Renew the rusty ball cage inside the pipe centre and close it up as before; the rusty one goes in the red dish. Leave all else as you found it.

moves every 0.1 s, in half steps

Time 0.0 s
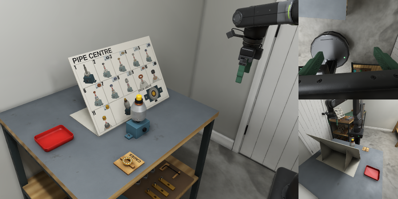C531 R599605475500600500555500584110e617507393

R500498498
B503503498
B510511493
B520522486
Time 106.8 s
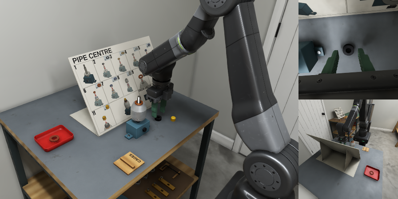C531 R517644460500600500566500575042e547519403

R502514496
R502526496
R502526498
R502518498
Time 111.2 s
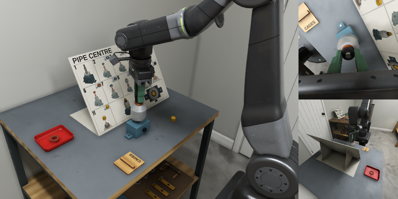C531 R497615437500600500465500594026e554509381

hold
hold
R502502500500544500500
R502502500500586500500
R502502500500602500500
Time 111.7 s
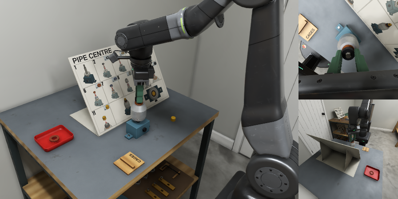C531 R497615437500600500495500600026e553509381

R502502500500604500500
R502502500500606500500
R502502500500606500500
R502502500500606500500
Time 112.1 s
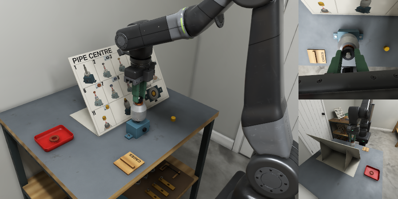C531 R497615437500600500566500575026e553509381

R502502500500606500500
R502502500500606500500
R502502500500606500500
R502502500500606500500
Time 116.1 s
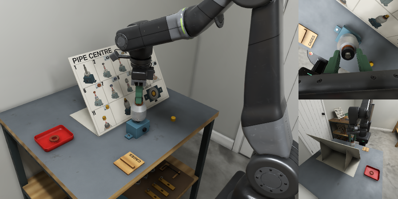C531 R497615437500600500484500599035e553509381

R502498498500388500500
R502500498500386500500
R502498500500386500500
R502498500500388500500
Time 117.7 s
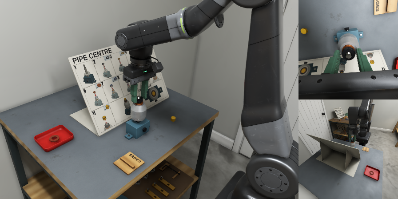C531 R497615438500600500428500430033e553509381

hold
hold
hold
R502500500502508500500
R502500500502546500500
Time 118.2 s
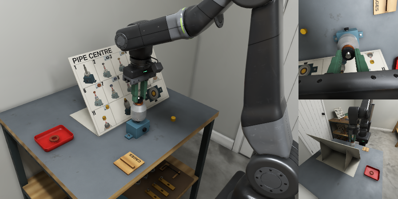C531 R497615437500600500427500432027e553509381

R502500500500588500500
R502500500500608500500
R502500500500612500500
R502500500500612500500
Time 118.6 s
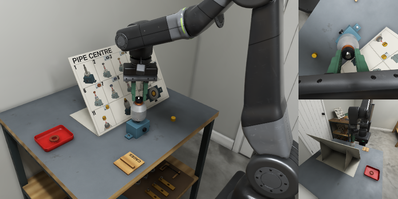C531 R497615437500600500400500498027e553509381

R502500500500612500500
R502500500500612500500
R502500500500614500500
R502500500500614500500
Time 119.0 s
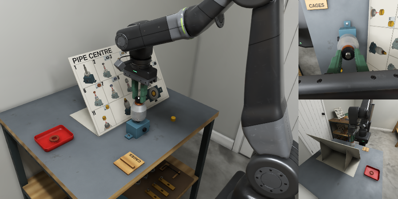C531 R497615437500600500432500573027e554509381

R502500500500612500500
R502500500500612500500
R502500500498612500500
R502500500498612500500
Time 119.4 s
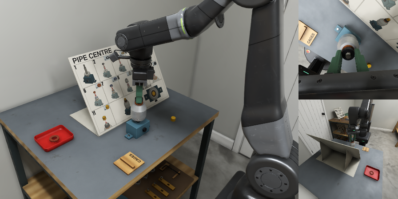C531 R497615437500600500508500600027e553509381

R502500500500614500500
R502500500500614500500
R502500500500612500500
R502500500500612500500
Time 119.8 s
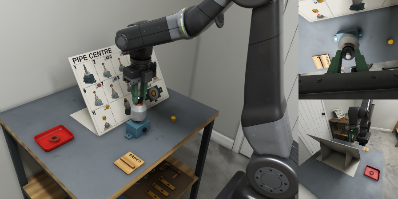C531 R497615437500600500580500560027e553509381

R502500500500612500500
R502500500500612500500
R502500500500612500500
R502500500500614500500
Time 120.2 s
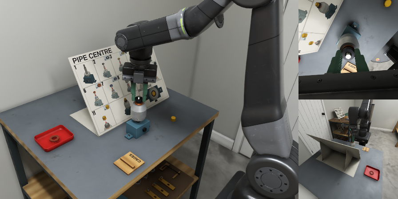C531 R497615437500600500598500482027e553509381

R502500500500614500500
R502500500500612500500
R502500500500612500500
R502500500500612500500
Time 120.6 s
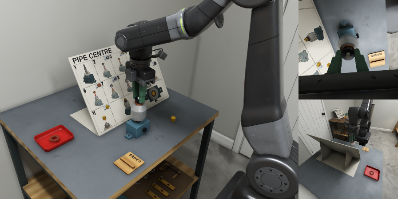C531 R497615437500600500552500414027e553509381

R502500500500612500500
R502500500500612500500
R502500500500606500500
R502500500500566500500
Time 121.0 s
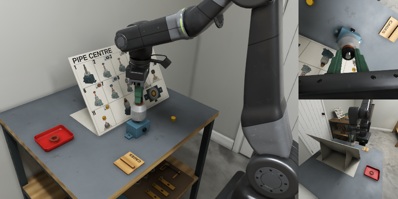C531 R497615437500600500473500404027e553510381

R502500500500524500500
hold
hold
R502500500500500500510
R502500500500500500509
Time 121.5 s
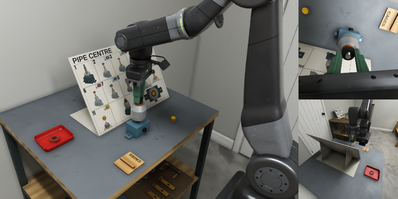C531 R497615437500600500463500407027e553510381

hold
hold
R502498498500492502500
R502498498500454502500
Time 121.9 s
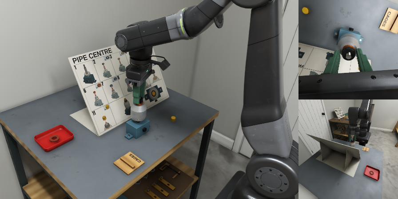C531 R497615438500600500465500406036e553509381

R502498498500412500500
R502498500500392500500
R502498500500388500500
R502498500500388500500
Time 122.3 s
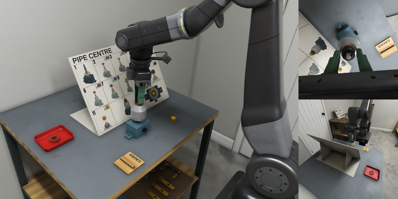C531 R497615438500600500536500407036e553509381

R502500498500388500500
R502500498500388500500
R500498498500386500500
R500498500500386500500
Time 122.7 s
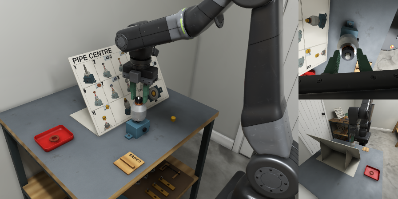C531 R497615437500600500594500465036e553509381

R502498500500388500500
R502500500500388500500
R502500498500388500500
R502498498500388500500
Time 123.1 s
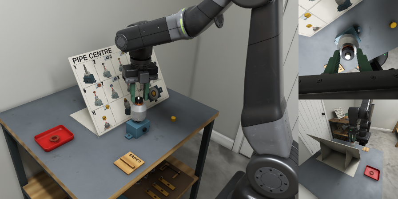C531 R497615438500600500589500546036e553510381

R502498498500388500500
R502498500500388500500
R502500500500388500500
R502498498500388500500
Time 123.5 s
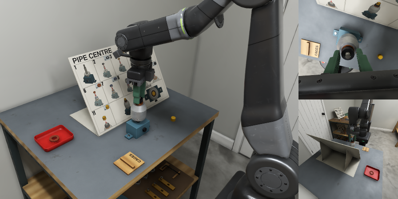C531 R497615438500600500526500597036e553509381

R502498498500388500500
R500498498500386500500
R500500500500386500500
R502500500500388500500
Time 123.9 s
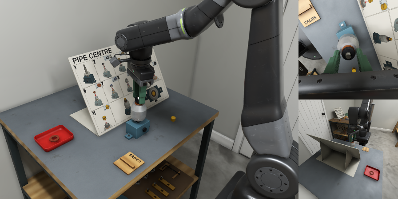C531 R497615437500600500445500583036e553510381

R502498500500388502500
R502498498500388502500
R502498498500388500500
R502500500500388500500
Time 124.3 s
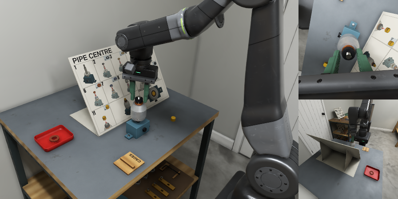C531 R497615437500600500401500515036e553509381

R502500500500388500500
R502498500500388500500
R502498498500394500500
R500498498500434502500
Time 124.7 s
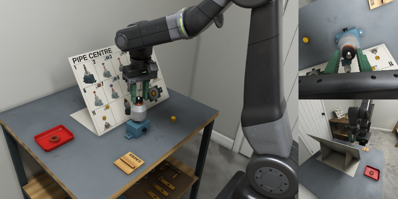C531 R497615438501600500421500438036e553510381

R500498498500476502500
hold
R502500500500500500464
hold
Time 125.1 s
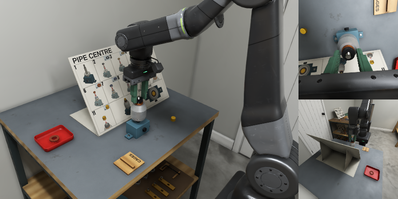C531 R497615437500600500428500430036e553509381

hold
hold
hold
hold
R502498500500508500500
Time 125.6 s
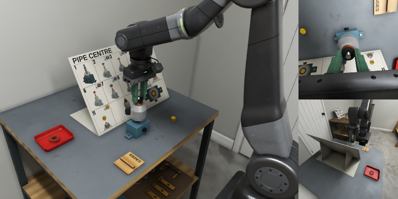C531 R497615437500600499428499430027e553510381

R502498500500546500500
R502498500500588500500
R502498500500608500500
R502498500500612500500
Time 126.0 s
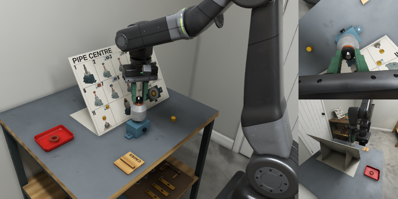C531 R497615437500600500403499477027e553509381

R502498500500614498500
R502498500500614498500
R502498500500612500500
R502498500500612500500
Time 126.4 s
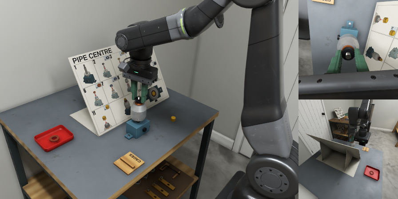C531 R497615437500600500418500557027e553509381

R502498500500612498500
R502498500500612500500
R502498500500612500500
R502498500500614500500
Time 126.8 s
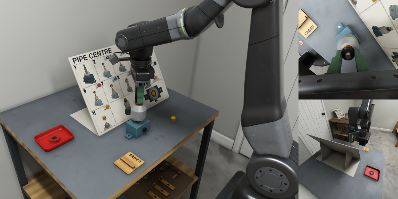C531 R497615437500600500487500599027e553509381

R502498500500614500500
R502498500500612500500
R502498500500612500500
R502498500500612500500
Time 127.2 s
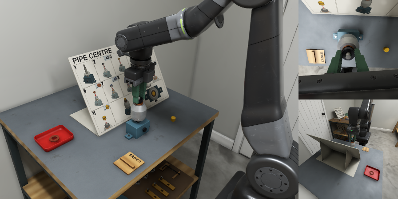C531 R497615437500600500565500576027e553509381

R502498500500612500500
R502498500500612500500
R502498500500614500500
R502498500500614500500
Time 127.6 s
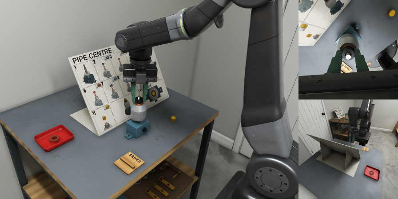C531 R497616437500600500600500502027e553510381

R502498500500612500500
R502498500500612500500
R502498500500612500500
R502498500500612500500
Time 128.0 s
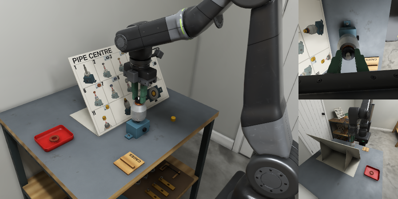C531 R497616437500600500569500427027e553510381

R502498500500612500500
R502498500500614500500
R502498500500614500500
R502498500500604500500
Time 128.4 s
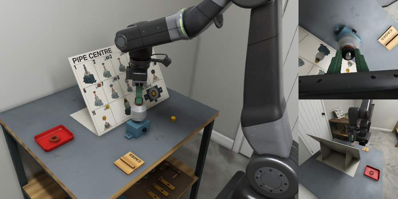C531 R497616437500600500491500400027e553510381

R502498500500566500500
hold
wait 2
R502498500500500500510
R502498500500500500509
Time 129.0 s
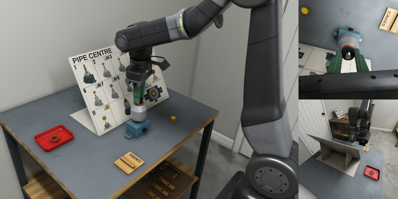C531 R497616437500600500463500407027e553510381

hold
hold
hold
hold
